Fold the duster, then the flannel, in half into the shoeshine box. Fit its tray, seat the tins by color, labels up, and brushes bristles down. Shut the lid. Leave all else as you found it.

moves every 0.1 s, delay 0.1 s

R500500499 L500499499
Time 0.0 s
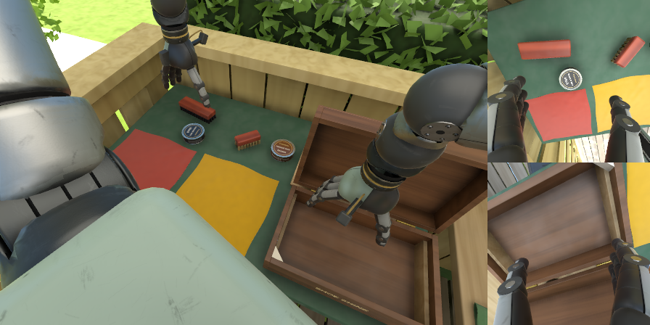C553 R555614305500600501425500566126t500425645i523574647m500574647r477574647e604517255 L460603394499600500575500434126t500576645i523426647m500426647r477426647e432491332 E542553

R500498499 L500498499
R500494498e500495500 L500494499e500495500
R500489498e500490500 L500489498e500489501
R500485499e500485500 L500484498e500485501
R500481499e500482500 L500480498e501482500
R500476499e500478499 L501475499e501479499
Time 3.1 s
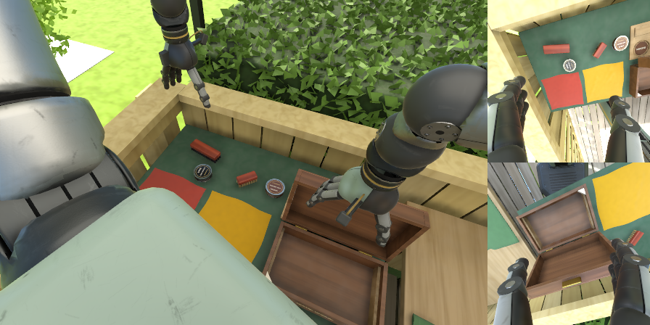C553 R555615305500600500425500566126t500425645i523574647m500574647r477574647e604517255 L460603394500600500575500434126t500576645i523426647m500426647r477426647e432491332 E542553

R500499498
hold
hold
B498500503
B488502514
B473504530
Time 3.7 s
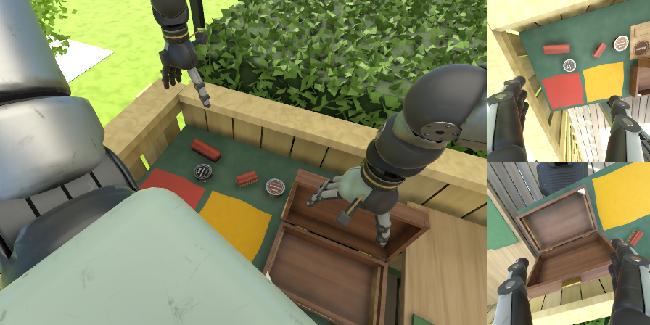C553 R555615305500600500425500566126t500425645i523574647m500574647r477574647e604517255 L460603394499600500575500434126t500576645i523426647m500426647r477426647e432491331 E542553

B458506546
B448507558
B444508563
B445507561
B450506556
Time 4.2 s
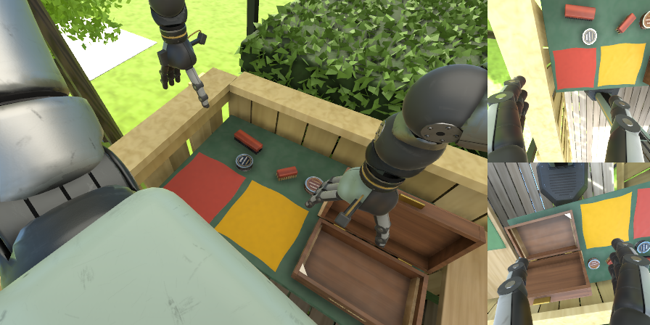C553 R555614304501600501425500566126t500425645i523574647m500574647r477574647e605517255 L460602393500600500575500434126t500576645i523426647m500426647r477426647e433491331 E542553

B462505544
B476503529
hold
hold
hold
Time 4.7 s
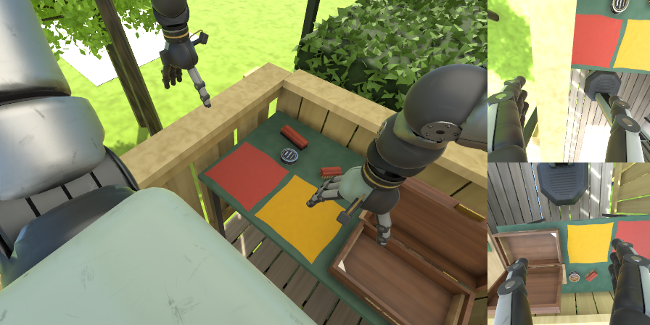C552 R556614305501600501425500566126t500425645i523574647m500574647r477574647e606517256 L461602394500600500575500434126t500576645i523426647m500426647r477426647e434491333 E542553

hold
hold
hold
hold
hold
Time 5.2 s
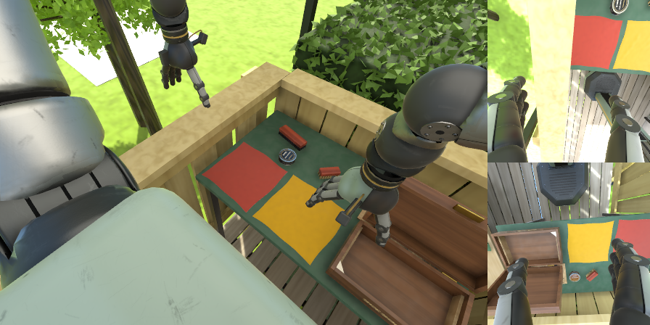C553 R555614305500600500425500566126t500425645i523574647m500574647r477574647e604517255 L460602394500600500575500434126t500576645i523426647m500426647r477426647e432491331 E542553

hold
hold
E497501
E479508
E449519
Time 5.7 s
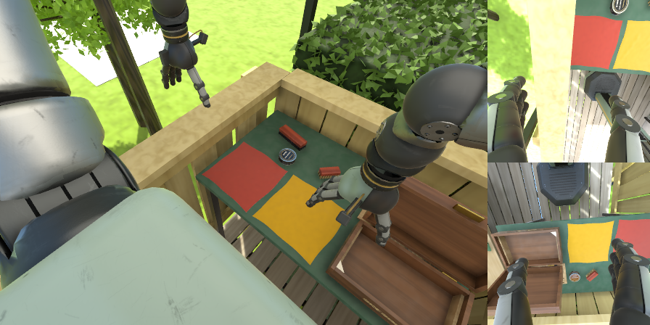C553 R555614305500600500425500566126t500425645i523574647m500574647r477574647e604517255 L459603394499600500575500434126t500576645i523426647m500426647r477426647e432491331 E542553

E418531
E402537
E407536
E431526
hold
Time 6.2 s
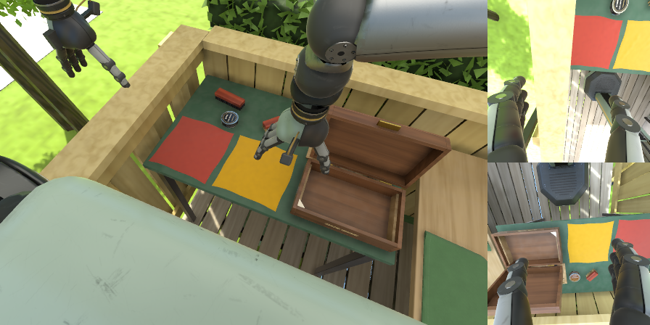C561 R523612322500600500406500533126t500425645i523574647m500574647r477574647e587515295 L402600368500600499595500468126t500576645i523426647m500426647r477426647e400488300 E520561

hold
hold
hold
hold
hold
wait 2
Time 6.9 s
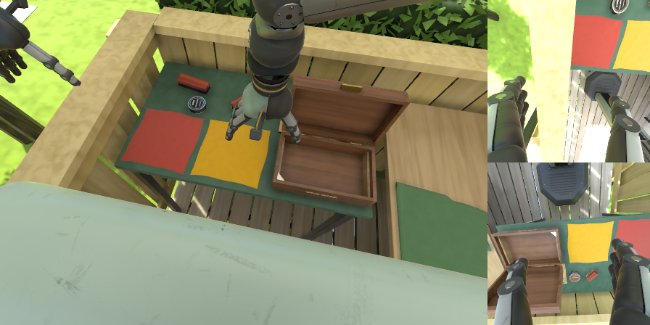C564 R512611325500600500402500520126t500425645i523574647m500574647r477574647e579514307 L385599354500600499598500481126t500576645i523426647m500426647r477426647e392488287 E512564

L499499497501498500500
L496499495501496500500
L493499493501494500500
L491500491502491500500
L489501489502488500500
L487501487502486500500
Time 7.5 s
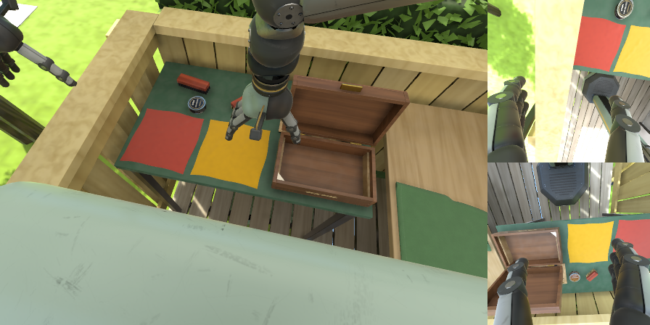C564 R511611325500600500402500520126t500425645i523574647m500574647r477574647e579514307 L382600352500600501599500490126t500576645i523426647m500426647r477426647e389488283 E512564

L487503485503485500500
L487506484503483499500e482510480
L488508482503481498500e480513479
L489510480502480498500e480515478
L492513480502479498500e480517479
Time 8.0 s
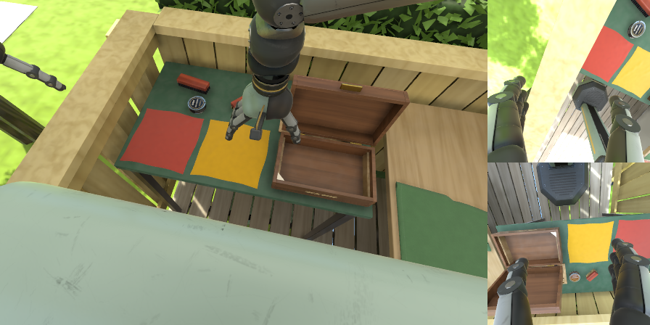C564 R512611325500600500402500520126t500425645i523574647m500574647r477574647e579514307 L374603345500600507598498521126t500576645i523426647m500426647r477426647e381492273 E512564

L496517480502478497500e480520479
L501519481502478497500e480523480
L506521483501479496500e481526482
L510522485501480496500e482529484
L515523487501480495500e483531486
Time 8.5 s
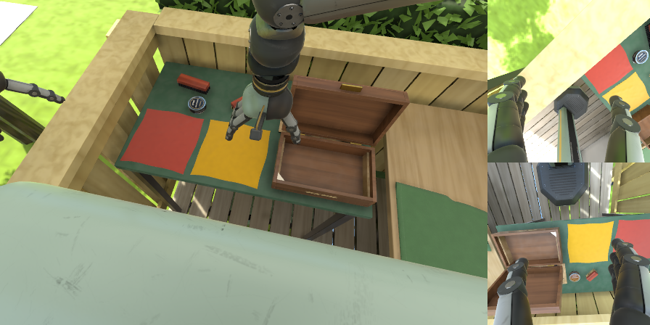C564 R512611325500600500402500520126t500425645i523574647m500574647r477574647e579514307 L373613335503599511581491557126t500576645i523426647m500426647r477426647e370504261 E512564

L520522489500481495500e484533490
L524522492500482495500e486534494
L528521495500483496500e488534499
L532518498500485496500e489534501
L534515500501487496500e492533505
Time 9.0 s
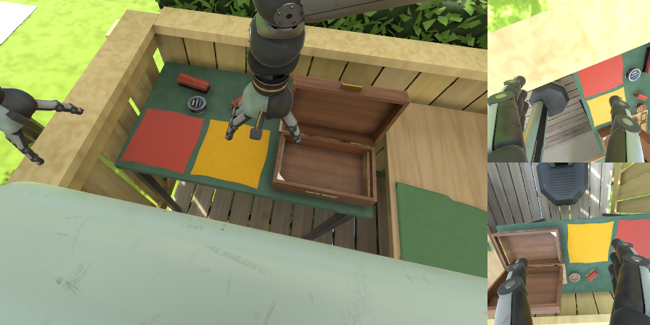C564 R512611325500600500402500520126t500425645i523574647m500574647r477574647e579514307 L383624331508599513558485580126t500576645i523426647m500426647r477426647e362521256 E512564

L534512502501488497500e494530508
L534509503501489497500e496529511
L534506505502491498500e498526514
L532503507502492498500e500522517
L531501506502493499500e500519517
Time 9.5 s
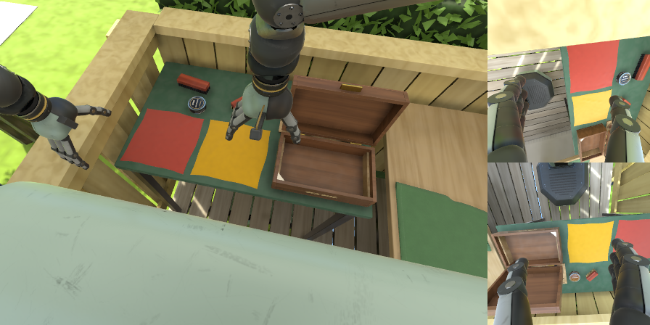C564 R512611325500600500402500520126t500425645i523574647m500574647r477574647e579514307 L402632333510598518535480591126t500576645i523426647m500426647r477426647e359538261 E512564

L528498507503494499500e502516518
L526497507504495500500e502513518
L523495506504495500500e503509516
L521494505504496500500e503507516
L518494506504497500500e504506515
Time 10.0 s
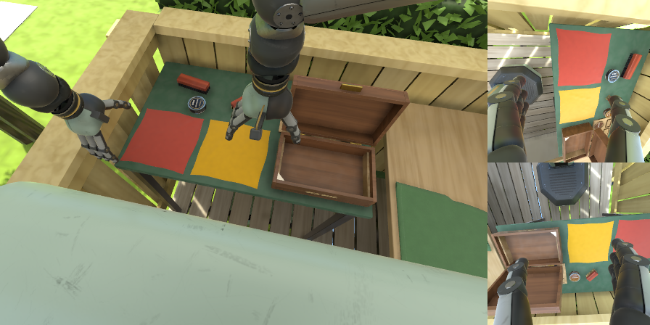C564 R512611325500600500402500520126t500425645i523574647m500574647r477574647e579514307 L417631338509597524524474594126t500576645i523426647m500426647r477426647e360546270 E512564

L515494505504497500500
L513494504503498500500
L510494503503499501500
L507496502502499501500
L506497501501499500500
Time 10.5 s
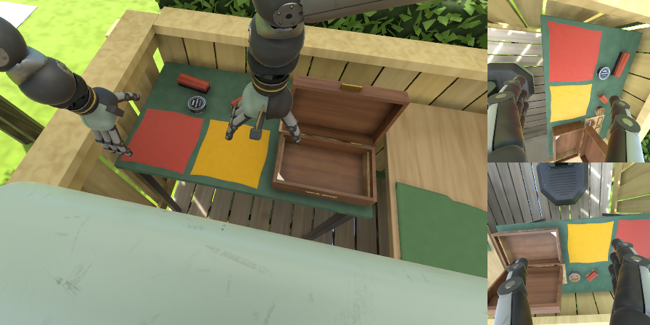C564 R511611325500600500402500520126t500425645i523574647m500574647r477574647e579514307 L424628341507595531520468593126t500576645i523426647m500426647r477426647e361548277 E512564

hold
hold
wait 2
L501499498
L501499497
hold
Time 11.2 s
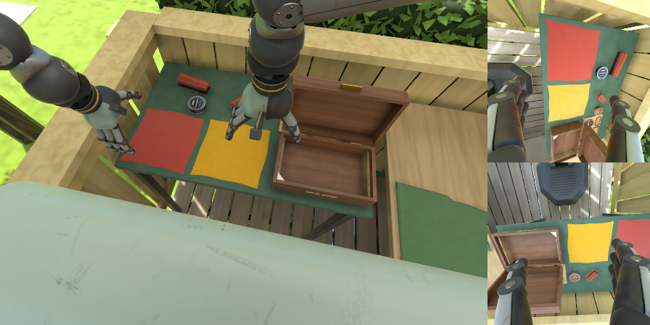C564 R511611325500600500402500520126t500425645i523574647m500574647r477574647e579514307 L425627342507595532519468593126t500576645i523426647m500426647r477426647e362548278 E512564

L501499498
hold
hold
R500504498501497500500t500502500i500498500m500498500r500498500 L502502498501500500500t500497500i500503500m500503500r500503500
R500510498502494499500t500506500i500494500m500494500r500494500 L504505497t500494500i500506500m500506500r500506500
R499517497504490499500t500509500i500491500m500491500r500491500 L507510496502500500500t500491500i500509500m500509500r500509500
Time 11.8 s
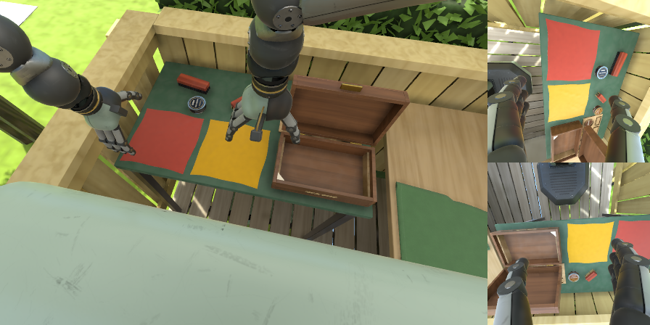C564 R511612325500600501401500517126t500426645i523572647m500572647r477572647e578514307 L426628341507594532519467592126t500574645i523428647m500428647r477428647e362548278 E512564

R499522497506486499500t500511500i500490500m500490500r500490500 L509514497t500489500i500510500m500510500r500510500
R499526496506484498500t500510500i500489500m500489500r500489500 L512519495503500499500t500490500i500511500m500511500r500511500
R498528496506483497500t500508500i500489500m500489500r500489500 L514522494503500499500t500492500i500511500m500511500r500511500
R498529496507482497500t500506499i500489499m500489499r500489499 L515525494504500499500t500494500i500511500m500511500r500511500
R498529496507482497500t500506499i500489499m500489499r500489499e483509505 L516526494504500499500t500494500i500511500m500511500r500511500
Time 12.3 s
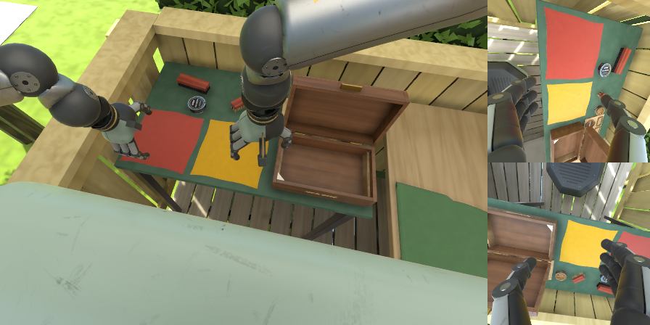C564 R510626324503599512401504490099t500439646i523556647m500556647r477556647e573519310 L431638339508593536519463591100t500561646i523444647m500444647r477444647e363551280 E512564

R498529496506483496500t500506500i500489500m500489500r500489500 L516527493504500499500t500494500i500510500m500510500r500510500
R498528496506483495500t500507499i500495500m500495500r500495500 L516527493504500499500t500493499i500504500m500504500r500504500
R498528496506483495500t500509499i500496500m500496500r500496500 L516527493504500499500t500492499i500503500m500503500r500503500
R498529496506483495500t500510500i500498500m500498500r500498500 L516527494504500499500t500496500i500500499m500500499r500500499
R498528497506483495500t500504501i500495500m500495500r500495500 L517526494504500499500t500495501i500506500m500506500r500506500
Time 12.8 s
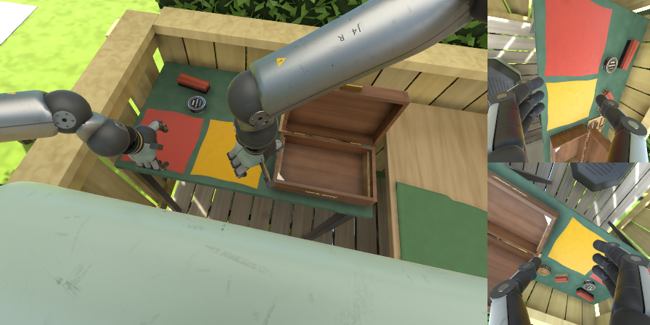C564 R509642323505597524410515459079t500448645i523546646m500546646r477546646e563526313 L440653337509590543518456588081t500552645i523453647m500453647r477453647e365558284 E512564

R498528497506483494500t500499500i500499500m500499500r500499500e481522504 L517526494504500499500t500501500i500501500m500501500r500501500
R498529496506483493500t500501500e487534505 L516527493504500499500t500497499
R498529496505484493500i500499500m500499500r500499500e493543505 L516527493504500499500t500496499i500501500m500501500r500501500
R498528497505484493500t500513499i500494500m500494500r500494500e495542503 L516526494504500499500t500486499i500506500m500506500r500506500
R498529496506484493500t500502500i500501500m500501500r500501500e491538500 L516526494504500499500t500498500i500499500m500499500r500499500
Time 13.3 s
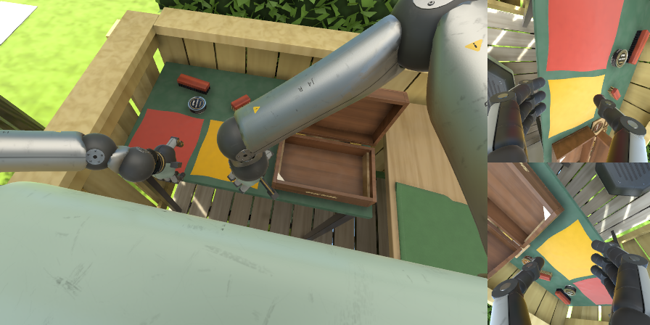C564 R507658322508593536429530436074t500452645i523543646m500543646r477543646e555542315 L449669334510587549518450585075t500548645i523456647m500456647r477456647e369569288 E512564

R497528496506484492500t500501500i500502500m500502500r500502500e489537498 L516526494504500499500i500498500m500498500r500498500
R497528496505484491500e492539496 L516526494504500499500
R498529496505485491500e491538494 L515526494504499499500
R499529497505485491500e491536492 L514526495504499499500t500501500
R498529497505485491500e493537490 L511525497503500500500
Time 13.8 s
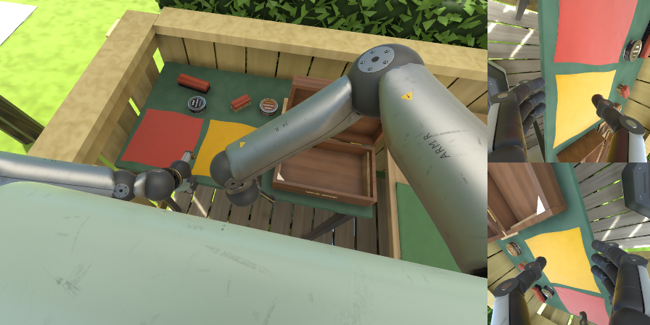C564 R506674321510587547457547423071t500455645i523544646m500544646r477544646e550562313 L457683331511583554517444582074t500547645i523455647m500455647r477455647e376583290 E512564

R497529497505486491500e496538488 L507523500502500500500
R498535497504487492500e499541485 L504521500
R500538499503490493500e503539485 L502518501e509509505
R501531501502495497500e507529488 L501512501
R501522501e508519491 L502507501
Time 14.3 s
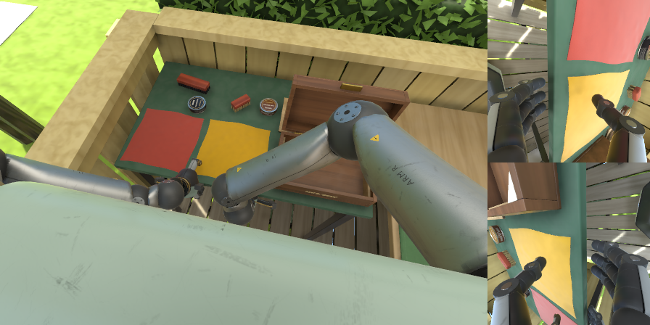C564 R505692321512582556483557419072t500455645i523544646m500544646r477544646e549583307 L459695332511582556517442580074t500547645i523455647m500455647r477455647e383592293 E512564

R501511500e506509495 L501503499
Re503503498
R501499499500500500500
hold
hold
hold
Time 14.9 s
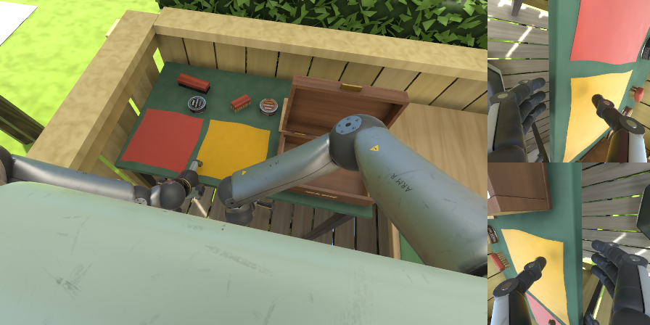C564 R505696322512582556484557420072t500455645i523544646m500544646r477544646e551589304 L459696332511582556516443580074t500547645i523455647m500455647r477455647e384593293 E512564

hold
L500499500
R501499498
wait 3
R501504500 L500503499
R502510503 L498510498
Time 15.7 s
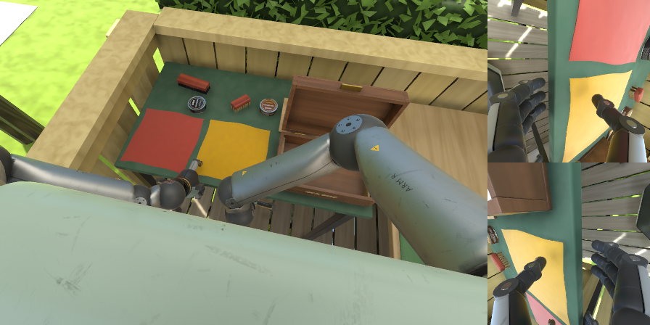C564 R505696321512582556484557420072t500455645i523544646m500544646r477544646e551589304 L459696332511582556516443580074t500547645i523455647m500455647r477455647e384593293 E512564

R502513504 L498513498
R501511502 L500511498500501499500
R501508500 L501508498
R500505499 L500506499
R501504500500500500500 L500505499
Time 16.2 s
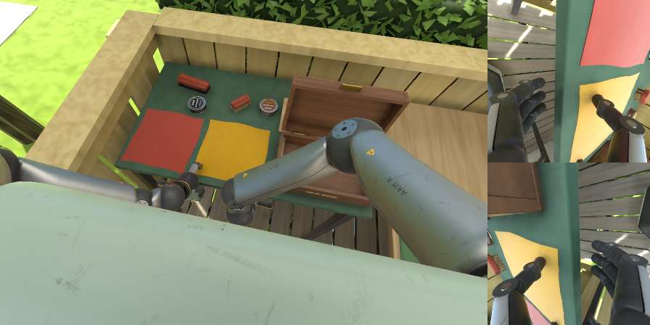C564 R506701323512582557484558420073t500453645i523544646m500544646r477544646e550590303 L458702332512582556516442580074t500547645i523455647m500455647r477455647e385595293 E512564

R501502501t500503500
hold
Rt500504500 L500503500499500501500t500497501
Rt500504501
Rt500505501 Lt500496501
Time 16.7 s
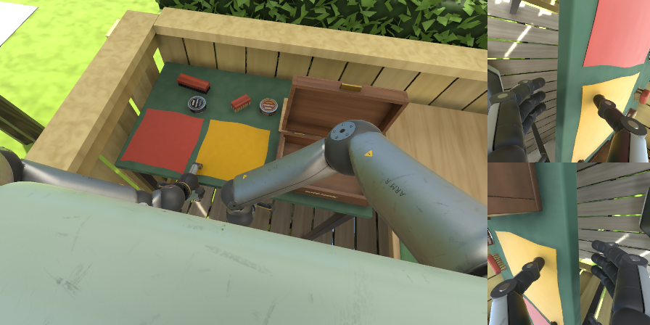C564 R506702323512581557484559421074t500452644i523544646m500544646r477544646e550591303 L458702332512581557516441579076t500549644i523455647m500455647r477455647e386596293 E512564

hold
R500502499t500506501 L500503499
R500504497 L500504497t500495501
R499504494 L499504494
R499502490t500508501 L498504489t500493500
R498501486 L497503485
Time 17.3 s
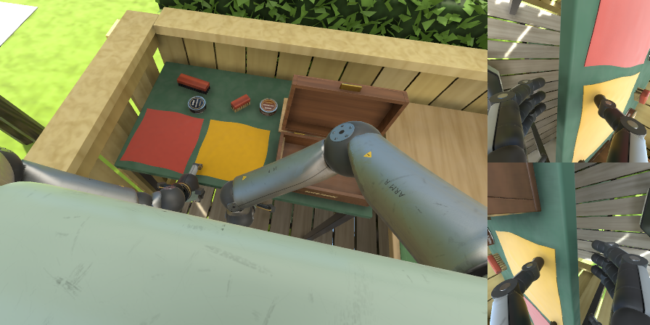C564 R505702322512581558484559421076t500450645i523544646m500544646r477544646e549592303 L458702331512581558516441579078t500551645i523455647m500455647r477455647e386596293 E512564

R497501485t500511500 L496502482t500489500
R497501484t500512500 L496502481t500487500
R497502484t500513500 L497503481t500487500
R498502484t500513499 L497503482t500486500
R497502484t500514499 L497503482t500484500
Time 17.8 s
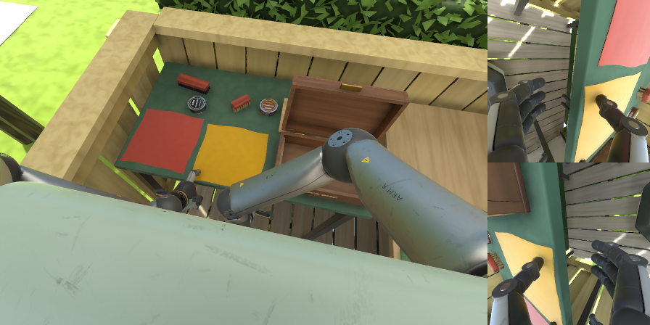C564 R504702316512581557484559421076t500450645i523544646m500544646r477544646e549595301 L457703325512581557516441579080t500553645i523455647m500455647r477455647e385597290 E512564

R498497486t500515499 L497498485t500483500
R499489491t500515499 L498490489t500482500
R500487496t500513499 L499488494
Rt500503500
R501498500t500494500 Lt500505500
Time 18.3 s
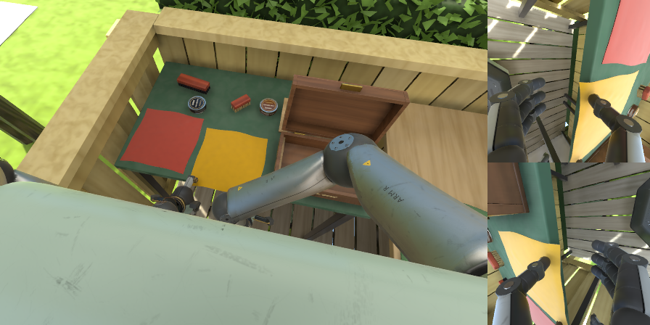C564 R503698312512582557484558420063t500463644i523544646m500544646r477544646e550596300 L456700320512582556517442580065t500538645i523455647m500455647r477455647e383596289 E512564

Rt500491501 Lt500510500
hold
Rt500495500 L500499499t500507500
Rt500497500
R501499500t500504500i500496500m500496500r500496500 L501497501t500495500i500503500m500503500r500503500
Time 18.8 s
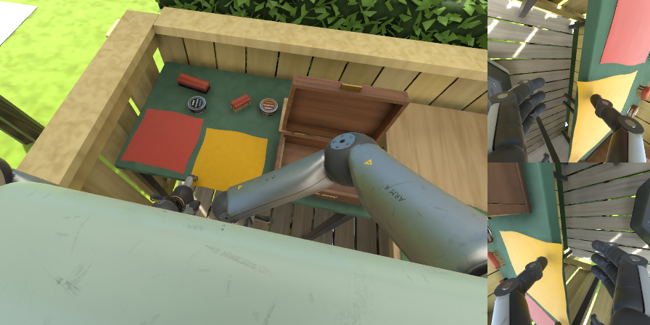C564 R503698312512582556484558420070t500456645i523544646m500544646r477544646e550596300 L456699320512582556517442580072t500545645i523455647m500455647r477455647e383596289 E512564

R501497504t500505500i500495500m500495500r500495500e505500501 L502493505t500495500i500505500m500505500r500505500
R503497511i500495500m500495500r500495500e511498503 L503493512
R505499518t500505500i500495500m500495500r500495500e514496504 L505497520t500495500i500505500m500505500r500505500
R505501521t500505500i500495500m500495500r500495500e515496504 L506501523t500495500i500505500m500505500r500505500
R505501519t500505500i500495500m500495500r500495500e512497503 L505502520t500495500i500505500m500505500r500505500
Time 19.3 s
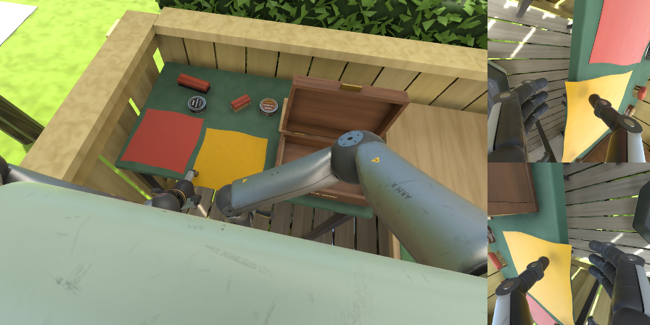C564 R504697315512582556484558420063t500459645i523540646m500540646r477540646e554595301 L456697324512582556517442580065t500542645i523459647m500459647r477459647e383594291 E512564

R503497511t500505500i500495500m500495500r500495500 L503497513t500495500i500505500m500505500r500505500
R501491503t500505500i500495500m500495500r500495500 L501490503t500495500i500505500m500505500r500505500
R500487498t500505500i500495500m500495500r500495500 L500487497t500495500i500505500m500505500r500505500
R500487497t500505500i500495500m500495500r500495500 L500488496t500495500i500505500m500505500r500505500
R500488497t500505500i500495500m500495500r500495500 L501488498t500495500i500505500m500505500r500505500
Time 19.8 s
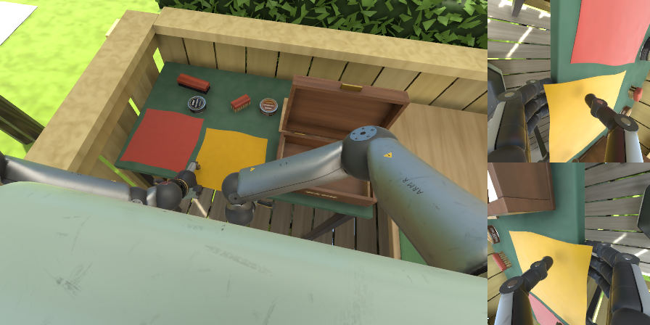C564 R505695322512582556484558420049t500466645i523533647m500533647r477533647e558594302 L458695331512582556517443580052t500535645i523466647m500466647r477466647e382592292 E512564

R501488498t500505500i500495500m500495500r500495500 L500488499t500495500i500505500m500505500r500505500
R501490498t500505500i500495500m500495500r500495500 L500490498t500495500i500505500m500505500r500505500
R500495498t500505500i500495500m500495500r500495500 L501494498t500495500i500505500m500505500r500505500
Rt500505500i500495500m500495500r500495500 Lt500494500i500505500m500505500r500505500
R500500498t500505500i500495500m500495500r500495500 L500500498t500494500i500505500m500505500r500505500
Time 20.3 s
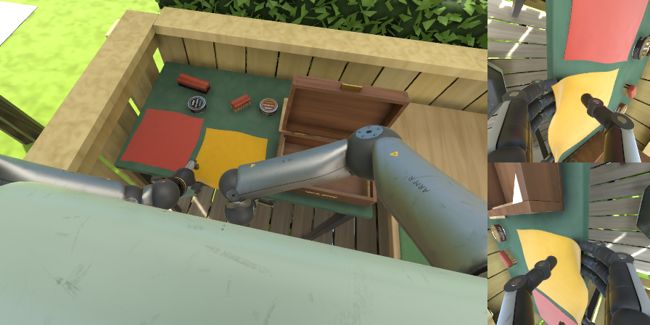C564 R505689321512582556484557420036t500472645i523526647m500526647r477526647e559594302 L458690330512582556517442580038t500529645i523473647m500473647r477473647e380589291 E512564

Rt500505500i500495500m500495500r500495500 L500501498t500495500i500505500m500505500r500505500
R500501498t500505500i500495500m500495500r500495500 L500502498t500495500i500505500m500505500r500505500
R500502498t500505500i500495500m500495500r500495500 L500502498t500495500i500505500m500505500r500505500
R501502498t500505500i500495500m500495500r500495500 Lt500495500i500505500m500505500r500505500
R501501498t500505500i500495500m500495500r500495500 L501501498t500495500i500505500m500505500r500505500
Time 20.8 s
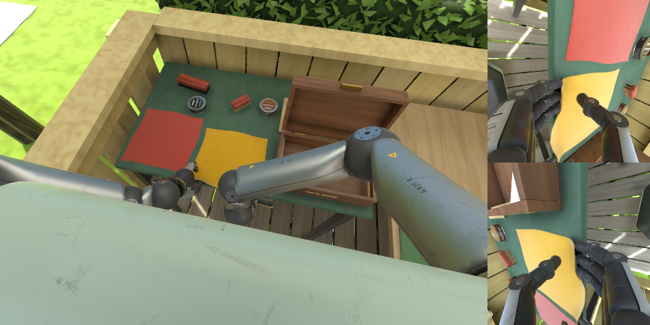C564 R505690321512582556484558420021t500479645i523518647m500518647r477518647e559594301 L457690330512582556517442580023t500521645i523481647m500481647r477481647e380590291 E512564

R501501498t500505500i500495500m500495500r500495500 L501501498t500495500i500505500m500505500r500505500
R500501498t500505500i500495500m500495500r500495500 L501501498t500495500i500505500m500505500r500505500
R500501498t500505500i500495500m500495500r500495500 L501501498t500495500i500505500m500505500r500505500
R500501498t500505500i500495500m500495500r500495500 L500501498t500495500i500505500m500505500r500505500
R501502498t500505500i500495500m500495500r500495500 L500501498t500495500i500505500m500505500r500506500
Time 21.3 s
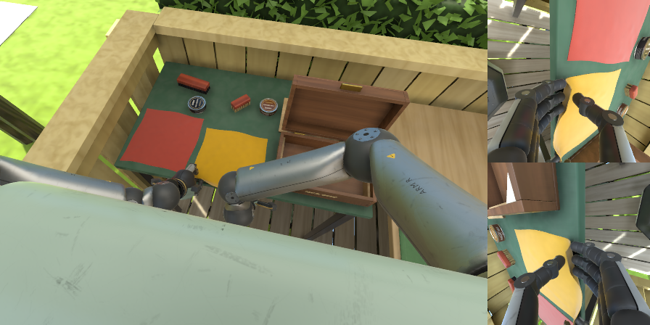C564 R505691320512582556484558420008t500486645i523511647m500511647r477511647e559595301 L458691329512582556517442580009t500514645i523487647m500487647r477487647e380590291 E512564

R501502498t500505500i500495500m500495500r500495500 L500501498t500495500i500506500m500506500r500506500
R501501498t500505500i500495500m500495500r500495500 L501501498t500495500i500506500m500506500r500506500
Rt500506500i500495500m500494500r500495500 L501501498t500495500i500506500m500506500r500506500
R500500499t500507499i500495500m500493499r500495500 L501501499t500494499i500506499m500507499r500506499
Rt500503499i500499500m500496499r500499500 Lt500495499m500505499
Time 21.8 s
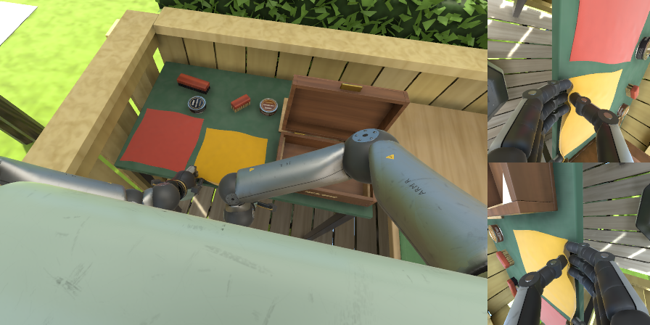C564 R505691320512582556484558420000t500490646i523504647m500508648r477504647e559595301 L457692329512582556517442580000t500510646i523495647m500492648r477495647e381591291 E512564

Rt500509496i500497499m500492497r500497499 Lt500492496m500507497
R501500499t500514493i500494497m500489495r500494497 Lt500487494i500504498m500510496r500504498
Rt500517492i500493497m500488495r500493497 Lt500483492i500506497m500512495r500506497
hold
hold
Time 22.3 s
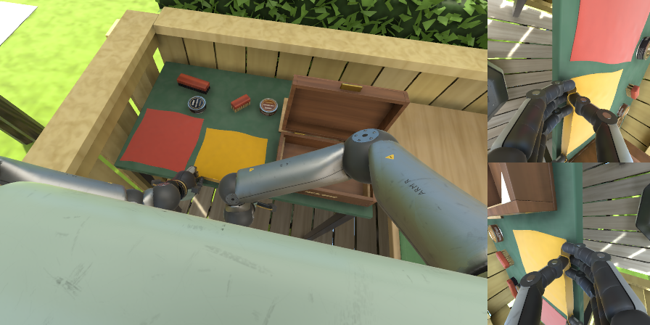C564 R505692320512582556484558420000t500491646i523498645m500508649r477499645e558595301 L458692329512582556517442580000t500509646i523501645m500492648r477501645e381591291 E512564

L500500499
hold
L500499499
R501495501499500501500 L501495500499499500500
R501489503 L501489502
R502481505498500501500 L502481504497500501500
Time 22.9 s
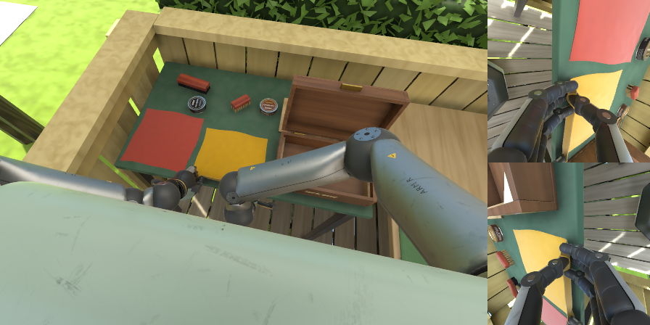C564 R505691320511582556484557419000t500492646i523496644m500509649r477497645e559594301 L458692329512582556516443581000t500509646i523504644m500491649r477503644e381590291 E512564

R502475506496500501500 L502475506496500501500
R503469508495500501500e505476513 L503468508495500501500
R503466508495501501500e499464519 L503466507495500501500
R503465508495501501500e497456520 L502465508495500501500
R504466508495500500500e499454518 L502465507495500501500e503485516
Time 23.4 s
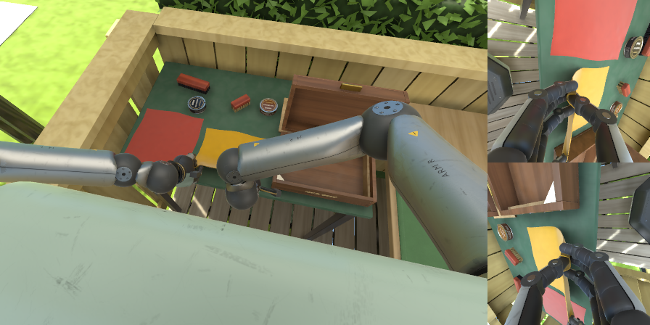C564 R506677324510586550482551416000t500492646i523496644m500509649r477497645e562584307 L459678332511586550517449584000t500508646i523504643m500491649r477503644e376582292 E512564

R504466507495500501500e501454514 L503465506495500502500e510485525
R504462507495500501500e502448512 L504462507494500502500e515481533
R505455508494500501500e504438510 L505456508493500502500e518479535
R506448509493500501500e506429506 L505448509493500502500e519474534
R506446508493500501500e507427499 L505446508492500502500e518465531
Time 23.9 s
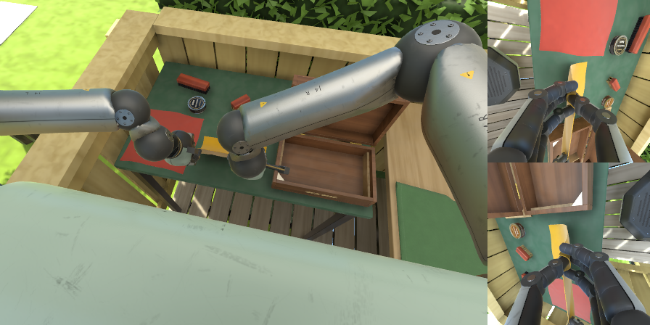C564 R508656328508591541481542411000t500492646i523496644m500509649r477497645e563556315 L460657337509591541518458589000t500508646i523504643m500491649r477504644e381572305 E512564

R507445508493500502500e511431493 L506445508492500503500e518453531
R509446508493500502500e520447490 L508446507493500503500e518448527
R515449506493500501500e529461488 L515448505493500502500e522447523
R527458502494500501500 L528457501493500502500e532448525
R538470498496500501500 L539470497e543451527
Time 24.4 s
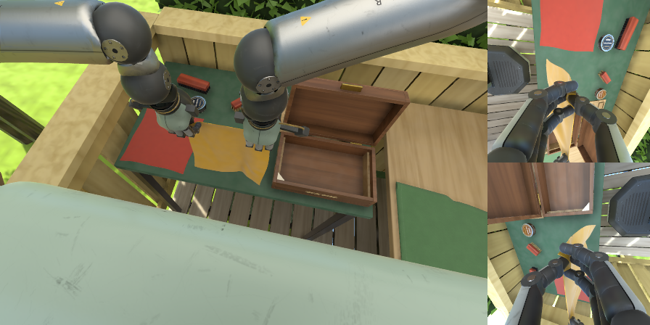C564 R512628333506595529481530407000t500492646i523496644m500509649r477497645e571523311 L464628341507595530518470593000t500508646i523504643m500491649r477503644e390548319 E512564

R547483493 L548483492498500501500e554457527
R551493490 L551493489e560459523
R551499488 L551499487e565460516
R550499488 L550499488e563467510
R550499488 L550499487499501500500e560480507
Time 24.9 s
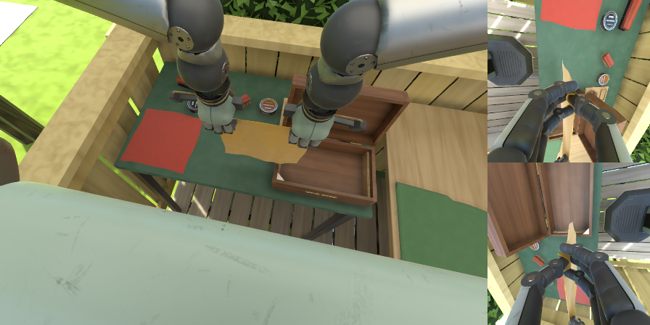C564 R536619330505596526481526405000t500492646i523496644m500509649r477497645e597517301 L488620338505596526518473595000t500508646i523504643m500491649r477503644e419524331 E512564

R550499488 L550498487e558483502
R550500488 L550499488e556487499
R550500488 L550499488e554495497
R550499489 L550499488e550501496
R548499489499500499500 L548499488e547503494
